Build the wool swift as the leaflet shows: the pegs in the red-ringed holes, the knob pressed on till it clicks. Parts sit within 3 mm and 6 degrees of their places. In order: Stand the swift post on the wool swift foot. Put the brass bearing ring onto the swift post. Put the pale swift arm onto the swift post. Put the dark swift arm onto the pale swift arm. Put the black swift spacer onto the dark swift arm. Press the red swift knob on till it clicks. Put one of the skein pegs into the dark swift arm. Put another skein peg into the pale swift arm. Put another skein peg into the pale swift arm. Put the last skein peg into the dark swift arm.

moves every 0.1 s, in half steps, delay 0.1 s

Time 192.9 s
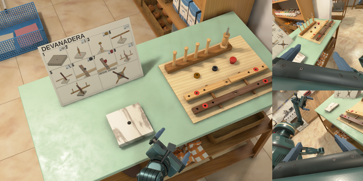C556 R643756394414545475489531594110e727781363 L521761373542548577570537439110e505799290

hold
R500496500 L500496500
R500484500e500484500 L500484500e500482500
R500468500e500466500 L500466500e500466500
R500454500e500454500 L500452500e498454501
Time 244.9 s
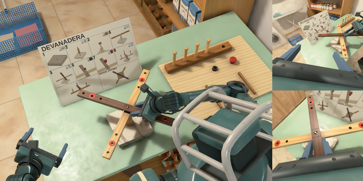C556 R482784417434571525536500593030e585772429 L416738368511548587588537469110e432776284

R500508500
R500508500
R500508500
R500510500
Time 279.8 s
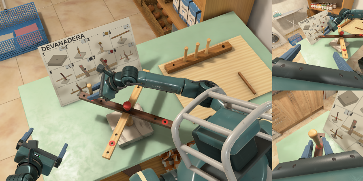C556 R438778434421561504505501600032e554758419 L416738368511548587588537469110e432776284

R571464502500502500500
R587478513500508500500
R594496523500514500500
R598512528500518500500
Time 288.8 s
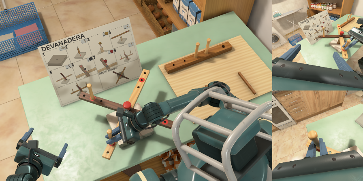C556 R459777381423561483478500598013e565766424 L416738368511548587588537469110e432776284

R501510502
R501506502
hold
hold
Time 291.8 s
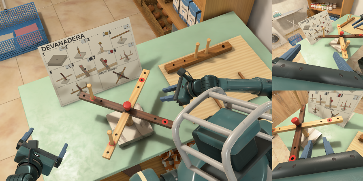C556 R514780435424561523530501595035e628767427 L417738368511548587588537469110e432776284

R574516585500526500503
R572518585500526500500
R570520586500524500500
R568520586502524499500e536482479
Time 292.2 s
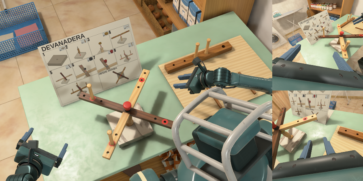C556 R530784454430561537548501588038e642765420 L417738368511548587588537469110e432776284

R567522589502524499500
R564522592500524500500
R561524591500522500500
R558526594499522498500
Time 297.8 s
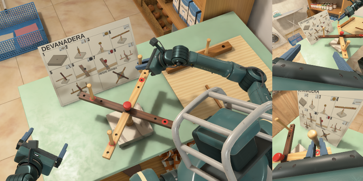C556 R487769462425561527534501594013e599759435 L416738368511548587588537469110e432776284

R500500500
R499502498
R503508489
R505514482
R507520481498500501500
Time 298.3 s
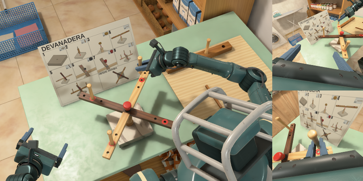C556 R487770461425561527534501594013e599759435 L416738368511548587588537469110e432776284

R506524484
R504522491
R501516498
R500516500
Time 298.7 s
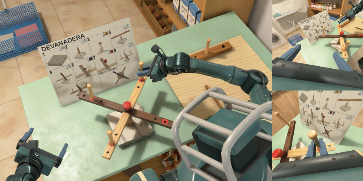C556 R488774458425561526534502594013e601762434 L417738368511548587588537469110e432776284

R500518500
R500518500
R499516498
R500510500
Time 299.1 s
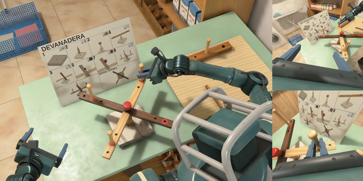C556 R488778458425561526534502594013e602764434 L417738368511548587588537469110e432776284

R500506500
hold
hold
hold
hold
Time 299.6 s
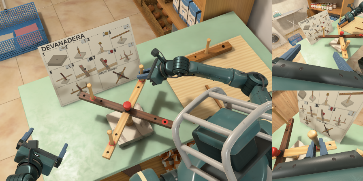C556 R488779458425561526534502594013e602765433 L417738368511548587588537469110e432776284

R500500500500498500519
hold
hold
hold
hold
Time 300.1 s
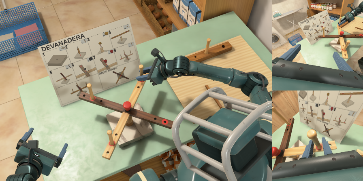C556 R488779458425561525533502594032e602765433 L417738368511548587588537469110e432776284

hold
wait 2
R513490494
R528478490
R553464489500502500500
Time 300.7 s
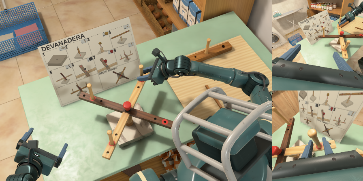C556 R490778457425561525533502594032e603764433 L416738368511548587588537469110e432776284

R571464492500506500500
R584486511499512498500
R590512532499518498503
R592526544500520500500
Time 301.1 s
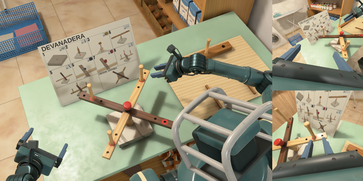C556 R506773458427561531540501592032e615762432 L417738367511548587588537469110e432776284

R590532547500520500500
R589532549500522500500
R589532549500522500500
R589532549500522500500e562492468
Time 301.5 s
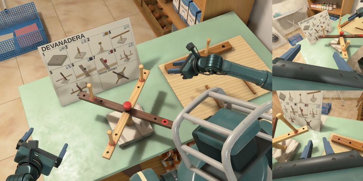C556 R525780469433561542554501584035e632764427 L416738368511548587588537469110e432776284

R590532551500522500503
R588534554501522498500
R586534554501520498500
R585532559500520500500
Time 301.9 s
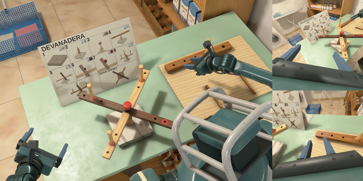C556 R545787481441561553567501574038e644762420 L417738368511548587588537469110e432776284

R582530562500522500500
R579528565500522500500
R574528570500520500500
R567526574502518499500
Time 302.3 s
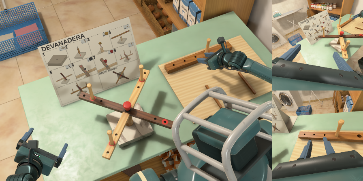C556 R562794495450561561578501563038e650762415 L416738368511548587588537469110e432776284

R554522572502516499500e490500509
R538516560500512500500
R523508543500508500500
R510506522
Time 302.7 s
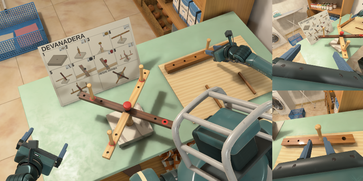C556 R572798509456561566584501555038e648762416 L417738368511548587588537469110e432776284

hold
hold
hold
R496508507
R490516517500500500496
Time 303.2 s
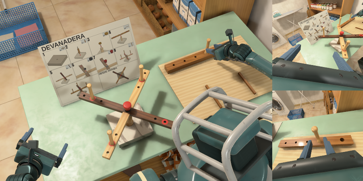C556 R573798511457561566584501554038e647762417 L417738368511548587588537469110e432776284

R482522526
R481526528500500500496
R484524525
R487518520
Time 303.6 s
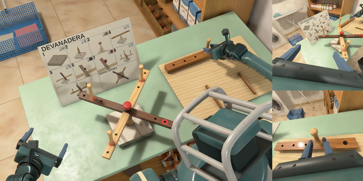C556 R570803516457561566584501554032e641765420 L416738368511548587588537469110e432776284

R493510512
hold
hold
R500500500502500499468
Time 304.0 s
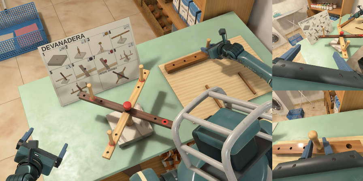C556 R568806518457561566584501554032e638767422 L416738368511548587588537469110e432776284

hold
hold
hold
hold
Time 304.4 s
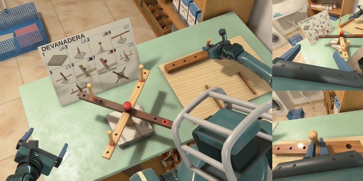C556 R568806518457561567584500554014e638767422 L417738368511548587588537469110e432776284

hold
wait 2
R500492500
R500484500
R500474500
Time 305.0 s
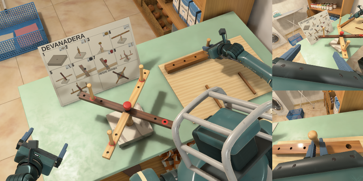C556 R568805518457561567584500554013e638767422 L417738368511548587588537469110e432776284

R499466498
R493452490498496501500
R484446473498492501500
R468454447500482500500
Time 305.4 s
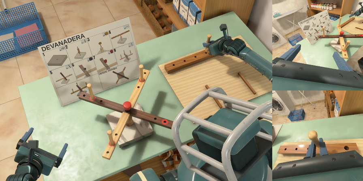C556 R567796517456561566583501556013e639764422 L417738368511548587588537469110e432776284

R450468421500474500500
R444476408500470500500
R443478404500468500500
R441480404498468501500
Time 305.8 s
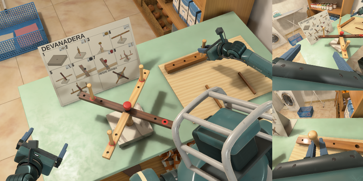C556 R557789500444561557571500570013e645761419 L416738368511548587588537469110e432776284

R444480406498470501500
R444480406500470500500e508488498
R443480404501468502500
R443478404499468502500
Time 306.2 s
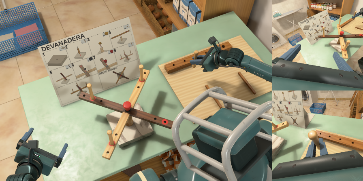C556 R545784479433561543554500584013e648759418 L417738368511548587588537469110e432776284

R446478405498470501500
R444478406500470500500
R443480404500470500500
R446480405500470500500
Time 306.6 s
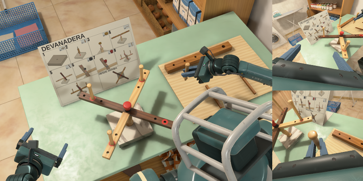C556 R534779458425560526533500594013e646759419 L417738368511548587588537469110e432776284

R448478405500468500500
R448478405498468501500
R448478405498470501500e462498526
R448478407500470500500
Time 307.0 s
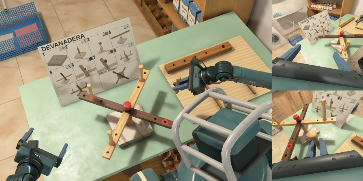C556 R522774437421560508510501599013e640761423 L417738368511548587588537469110e432776284

R448478405500470500500
R449480409500470500500
R454480413500472500500
R464484433500480500500
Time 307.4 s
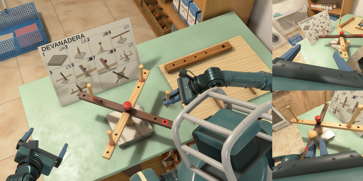C556 R512770416421560490488500599013e628761429 L416738368511548587588537469110e432776284

R477490455500486500500
R487494477
R496498493
hold
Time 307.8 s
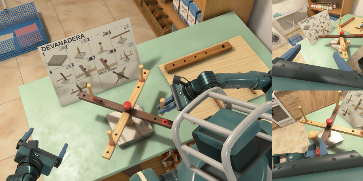C556 R507768408422560484480500598013e620761432 L416738368511548587588537469110e432776284

hold
R508508491
R516516483
R516524483
R513528486498498501500
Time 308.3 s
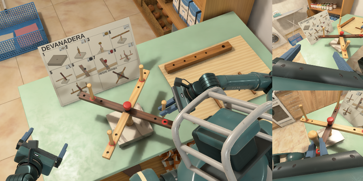C556 R509769406422560484480500598013e622762431 L416738368511548587588537469110e432776284

R506522492
R503516497
R500516500
R500520500
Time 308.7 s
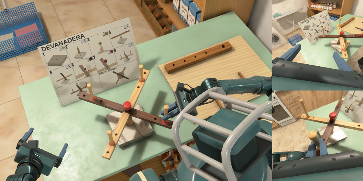C556 R511774404422560483479501598013e624764429 L417738368511548587588537469110e432776284

R500518500
R501514502
R501510502
R501506502
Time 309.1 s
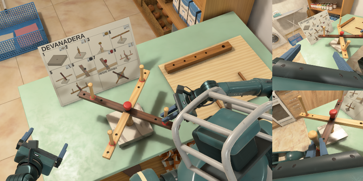C556 R511778404422560483479501598013e625766428 L417738368511548587588537469110e432776284

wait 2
R500500500
hold
R500500500500500500519
hold
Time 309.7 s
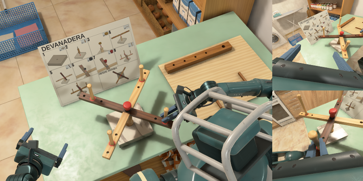C556 R511779404422560483479501598013e625766428 L417738368511548587588537469110e432776284

hold
hold
hold
hold
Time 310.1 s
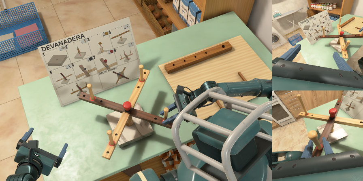C556 R511779404422560483479501598032e625766428 L417738368511548587588537469110e432776284

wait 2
R513490502
R529478506
R547462512
R561452516500500500511
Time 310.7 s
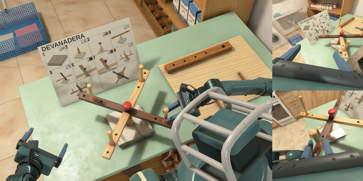C556 R515775405422560483479501598032e628765428 L416738368511548587588537469110e432776284

R571444521
R576442526500500500520
R577444528
R577446530500500500514
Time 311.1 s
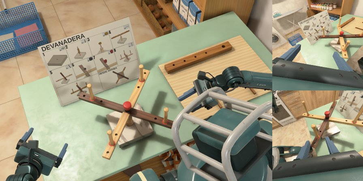C556 R531763411422560483479500598054e643757422 L417738368511548587588537469110e432776284

R573448531
R567452529500500500507
R552462522
R535474515
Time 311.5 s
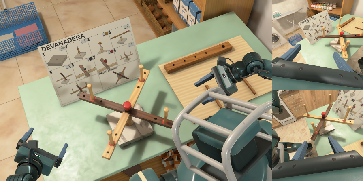C556 R546753417422560484480500598070e656749412 L417738368511548587588537469110e432776284

R519488507
hold
hold
hold
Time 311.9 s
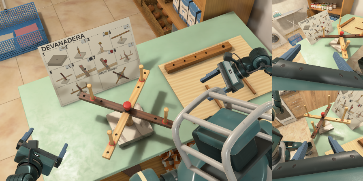C556 R550750418422560484480500598070e659747409 L417738368511548587588537469110e432776284

hold
hold
hold
hold
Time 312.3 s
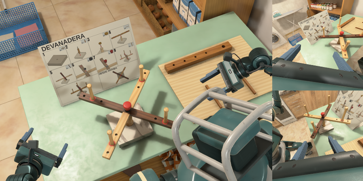C556 R549750418422560484480500598070e659747409 L417738368511548587588537469110e432776284

hold
hold
hold
hold
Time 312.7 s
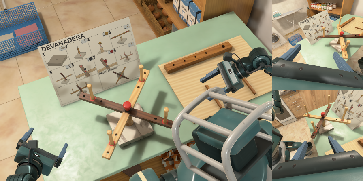C556 R549750418422560484480500598070e659747409 L417738368511548587588537469110e432776284

done
